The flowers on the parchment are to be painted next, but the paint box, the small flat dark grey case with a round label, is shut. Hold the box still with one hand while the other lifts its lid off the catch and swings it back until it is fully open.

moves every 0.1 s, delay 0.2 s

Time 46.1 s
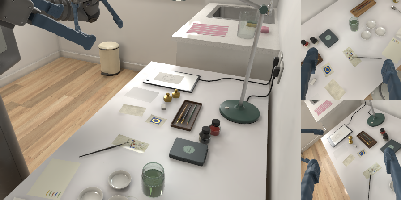C531 R460535389554551568563529428124e415566291 L462556448538573443408521466124e431561549

hold
L500501499500501500500
L500503495500503501500
L500507489499508502500e501504498
L499512480497514504500e501508497
L499517472494519505500e500512496
L498521464491523506500e501516493
L499524458486525507500e500519492
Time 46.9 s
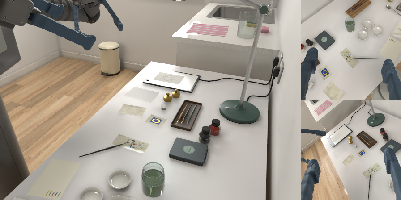C531 R460535389554551568563529428124e415566291 L462559443529573438405518476124e431563548

L501525454481525507500e500522491
L506526452476522507500e498525490
L513528452473517506500e497527489
L522532455471509505500e496528488
L532539460472501505500e494528488
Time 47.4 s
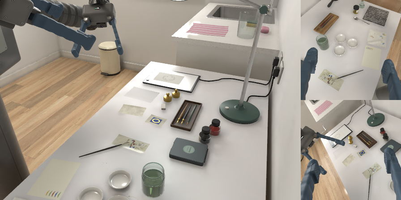C531 R460535389554551568563529428124e415565291 L462570425496557418401506508124e432572544

L540548467474494504500e493528489
L546558475479487503500e492527489
L548567484484482502500e490526490
L545573493491479502500e490523491
L540574500496480501500e490520492
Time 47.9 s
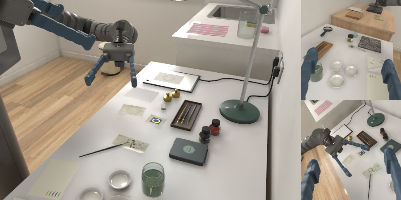C531 R460535389554551568563529428124e415565291 L476588409495523403400502505124e429584538

L532570505500481501500e492516494
L524560507502484500500e493512495
L516545507503488500500e495508497
L509528505503493500500e498504499
hold
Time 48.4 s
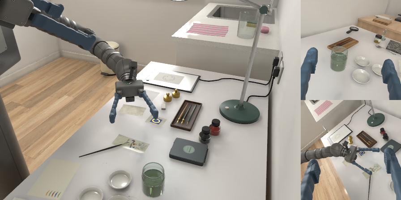C531 R460535389554551568563529428124e415566291 L491619409522519404403500478124e426591536

hold
hold
hold
R510509503499502500485 L501502503501497500485
R521519506497505501500 L502503507502494501500
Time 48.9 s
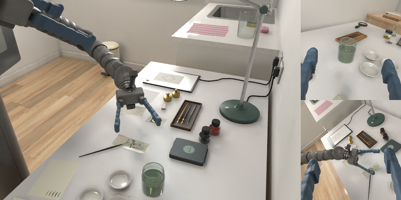C531 R460535389554551568563529428124e415566291 L492622410524520405403500475124e425591536

R533531510495508502500 L503505511503491501500
R541538511494510502500 L504505513503489502500
R545543512493512502500 L504507515504487502500
R547546513492513502500 L505507514504486502500
R546547513492513503500 L505508514504486502500
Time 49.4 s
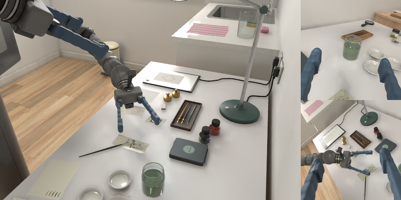C531 R471546392558555560555527421109e419567294 L493624413534524409406500465109e426586540

R545548513492513503500 L505509513504486502500
R544548513493513503500 L505510513504487502500
R542549514493514504500e521494521 L506510512504487503500
R541550514493514505500e523482518 L506511511504487503500
R541551514493514505500e525473518 L506511509504486503500
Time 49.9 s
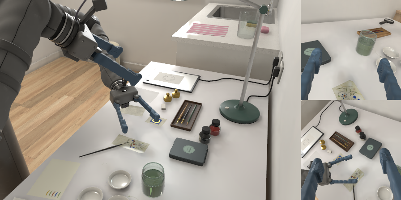C531 R493568398565565540537519409109e428569304 L496628419553530421417500445109e433574542

R539552513493514506500e526472523 L505512508504486503500
R538553513493515506500e527473528 L505512508504486503500
R536554513494515507500e528474534 L506512507504486504500
R534555514494515507500e528475539 L505513506504486504500
R531556514495515508500e527477544 L506513505504486504500
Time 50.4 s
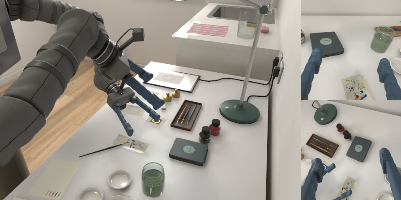C531 R508589403565573521517513402109e440558314 L498632423565536433428500430109e437572538

R529557514495516509500e526479550 L505514505503487504500
R526558514496517510500e523483555 L506514504503487504500
R524559514496517510500e521487559 L506515503503486504500
R520560515497517510500e517493563 L506515501503486504500
R516560514498517511500e512504563 L506515500502486504500
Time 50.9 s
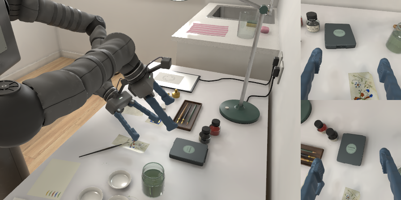C531 R521613409557582501493506400109e451550335 L501638425574543449443500418109e439577532

R512555514499516510500e506516558 L506514500502487503500
R507549512500514509500 L505512500501489503500
R504539510500512507500 L504510499501492503500
R501530507500509505500 L503507500501494502500
R500517505500505503500
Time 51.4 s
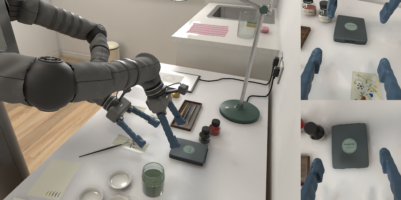C531 R527637414542590487470501405109e454555358 L503644425580549465460500408109e441583525

R500508502 L500503500
L500501500500499500500
hold
hold
R502506499 L504504498
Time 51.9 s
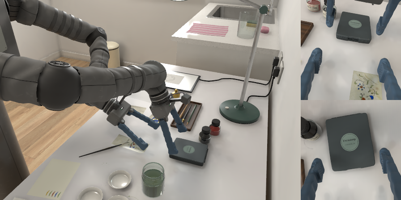C531 R527643415538591485464499407109e453558363 L504646425581550469464500407109e441585523

R504512498 L508507496
R504517498 L510509495500499500500
R503516499 L508508496
R501511499 L505505498
hold
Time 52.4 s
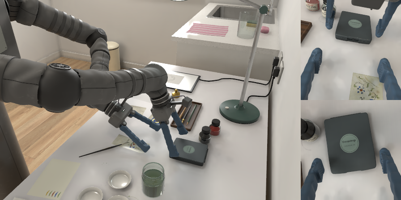C531 R528647415538591485464500407109e453562364 L506648423581550469465500406109e441586520

hold
R500500500500499500473
hold
hold
hold
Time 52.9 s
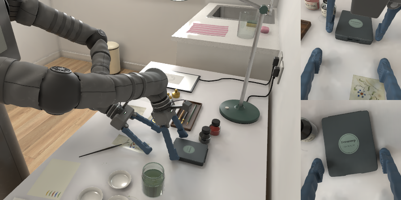C531 R528649415538591485465499406109e452562364 L507649423581550470465500406109e442586520

hold
hold
R500499500501500501500
R500496500502500505500
R498492501504500509500
R491489504505500513500
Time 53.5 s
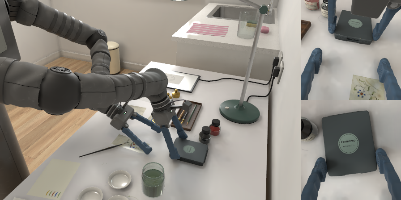C531 R528649415538592486465500406096e452562364 L507649423581550470465500406109e442586520

R482488507505500513500
R472490510503500510500 L500501500
R465494511502500507500 L500502500
R464497512 L499503500
R468498511 L499504500500500500473
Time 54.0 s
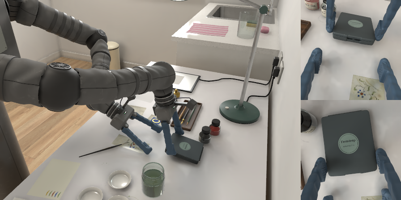C531 R520645418522597492465500406096e453559362 L507649423581550470465500406109e441586520

R478499507 L500503500
R488500504
R496500501
hold
hold
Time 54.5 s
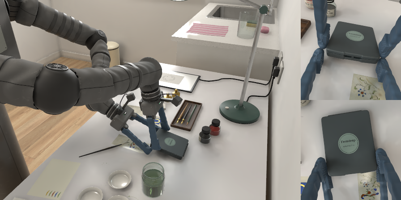C531 R512644421521598493465500406096e453558359 L507649423581550470465500406093e441587519

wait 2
R499497500 L501502501
R500494500
R501491500 L500503501
R501489500 L500504501
R502488500 L499507502
R502487500
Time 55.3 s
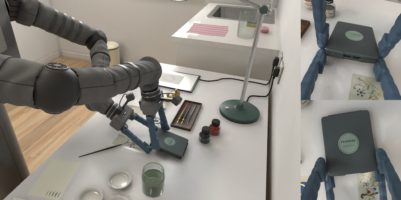C531 R512644421520598492465500406096e453558359 L507649423582549469465500406093e441587520

R502488500 L499508502
hold
hold
hold
hold
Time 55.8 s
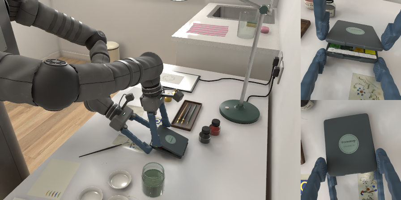C531 R513640421520598493465500406096e454556358 L506649423582549469465500406092e441587520

R498506501 L501503501
R497511501500500500513 L502501501
R497512501 L502500500
hold
hold
hold
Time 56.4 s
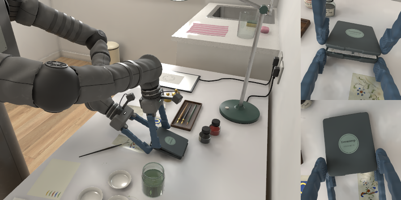C531 R512643421521598492465500406100e454557359 L506649423581550470465500406092e441586520

L501500500
R499501500
R495501502
R491501503500500500473
R491500503
hold
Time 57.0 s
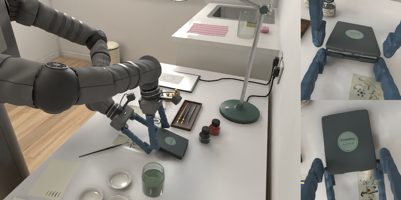C531 R510643421520598493465500406109e453558359 L507649423581550470465500406092e441586519

hold
hold
hold
R500499500
R503493499499500499500
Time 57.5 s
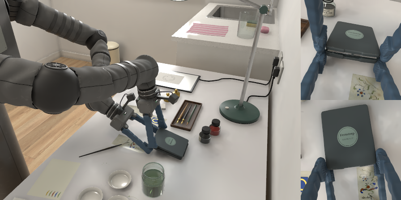C531 R509643422520598493465500406096e453557358 L507649423581550470465500406092e441586519

R507484498499500498500
R514473495498500496500
R521465492497500494500
R529463489496500491500
R535465487496500490500
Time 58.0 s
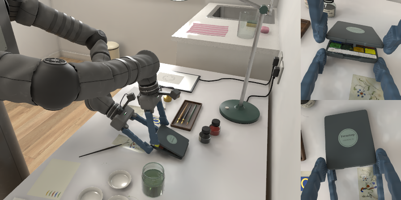C531 R513636421524597492465501406096e454553357 L507649423581550470465500406092e441586519

R539471485495500489500
R542477485495500489500
R544485484495500488500
R546491484495500487500
R546499484495500486500
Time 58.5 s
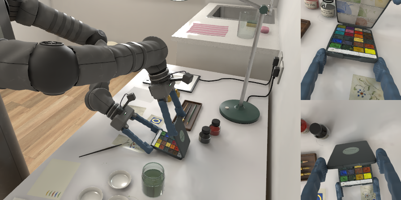C531 R529624415537592486465500406096e455546359 L507649423581550470465500406092e441586520

R546506484495500486500
R544513485495500486500
R542520486495500486500e497518520
R538526487494500485500e496518525
R534531489494500485500e493523528
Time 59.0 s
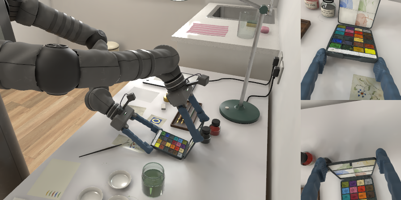C531 R548626407554582480464500407096e455551365 L507649423581550470465500406092e441586520

R529537491494500485500e490533531
R523540492494500485500e485540534
R516539495494499486500e482541536
R510535497495499487500
R506528499496499490500
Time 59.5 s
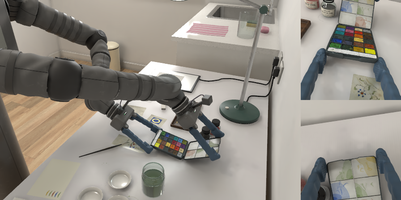C531 R560641403570566473464500407096e450565378 L507649423581550470465500406092e441586520

R502522499497499493500
R500513500498500496500
hold
hold
hold
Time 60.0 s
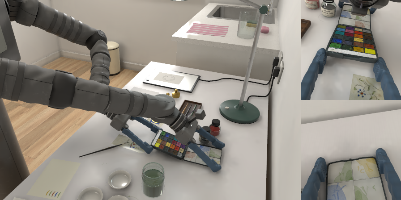C531 R561650402576558471465500406096e442576391 L507649423581550470466500406092e441587519

hold
R499502499500500499513
hold
hold
hold
R499501500
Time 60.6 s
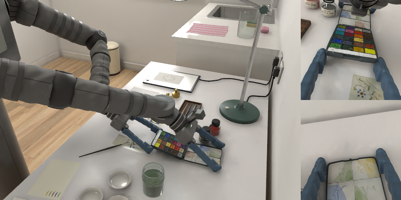C531 R561650402577557472465500406109e443576389 L507649423581550470465500406092e441587519

R497494501501500502500
R493487503501500504500
R490479503502500506500
R482475506503500508500
R472470509504500510500
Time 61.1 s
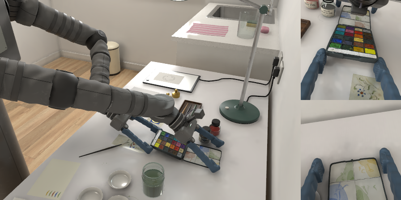C531 R560647403576559472465500406109e448569381 L507649423581550470465500406092e441587520

R460470514504500512500
R452473517504500514500
R447482518504500515500
R445490519505501515500e505469485
R444501519505501515500
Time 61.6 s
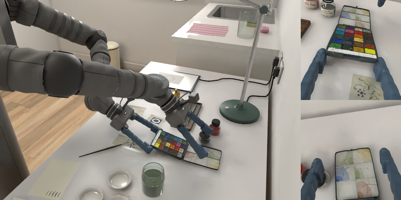C531 R546636408566571476465500406109e455550366 L507649423581550470465500406092e441587520

R446511519505500515500
R452521517505500515500
R463528513504500514500
R475529509504500512500
R486526505503500509500
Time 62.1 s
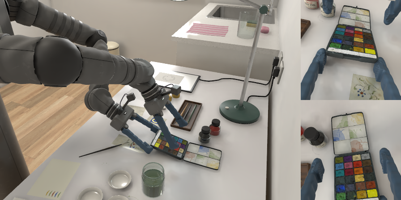C531 R524639416550585482465500406109e455547363 L507649423581550470465500406092e441586520

R493519502
R497510501
hold
R500500501500500500473
hold
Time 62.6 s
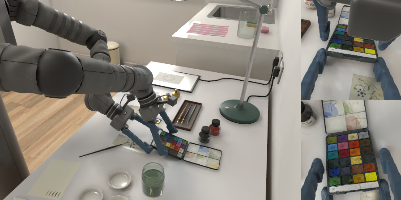C531 R519647418541590484465500406109e455552363 L507649423581550470465500406092e441586520

R500500500
hold
hold
hold
L500500501500500500516
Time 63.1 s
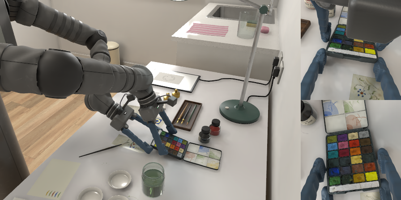C531 R519647418541590485465500406096e455552363 L507649423581550470465500406092e441586519

hold
hold
hold
L500500500
L500500499
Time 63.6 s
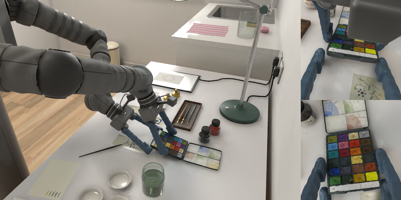C531 R519647418542590484465500406096e455552363 L507649423581550470465500406108e441586520

hold
R504501499500500499500
R510502497499500497500
R519503494498500495500
R526505491497500492500
R529506490496500490500
R525508491495500487500
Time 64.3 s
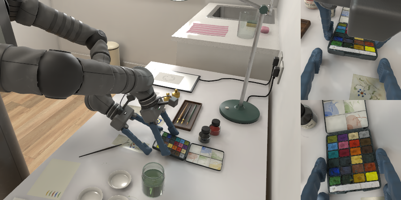C531 R523648417545588483465500406096e454554365 L507649423581550470465500406108e441586520

R516507495496500489500
R508504497
hold
hold
hold
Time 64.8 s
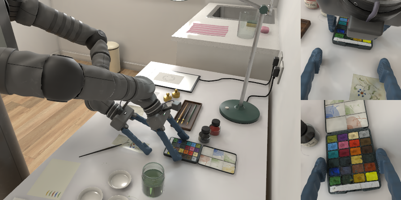C531 R531650414557580479465500406096e454557368 L507649423581550470465500406108e441586520

hold
R501501500500500500513
hold
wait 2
R500501500
hold
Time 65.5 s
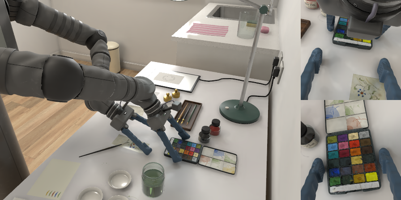C531 R531651414557580479465500406109e453557368 L507649423581550470465500406108e441586520

R500497500 L498499501
R500485499499500498500 L490494504500500501500
R503470498499499497500 L481488508
R508453495498499495500 L471479512501500502500
R514444492498499495500 L465473517501500502500
R518446489498499494500 L463468520501500502500e489486528
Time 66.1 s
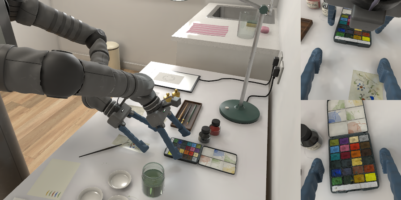C531 R532642413559578478466500406109e455551365 L502646425581551470465500406108e440586524

R521454488498499495500 L464468521501500502500
R520468487498499496500 L469469520501500502500
R517478490499499497500 L474473518
R510488494 L481478515
L487484510500500501500
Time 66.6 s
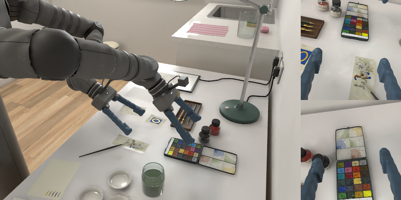C531 R540624408565572477467500406109e455540361 L486632435579554470465500406108e435580535

L493490506
hold
hold
hold
hold
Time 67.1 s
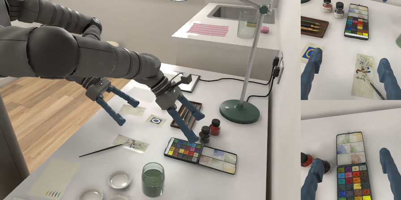C531 R541623407566572477467500405109e455540360 L484628437578554470465500406108e433578539

hold
hold
hold
hold
hold
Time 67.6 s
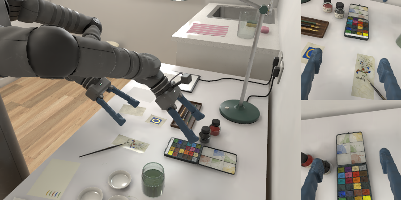C531 R541623407566572477467500405109e455540360 L484628437578554470465500406108e433578539

hold
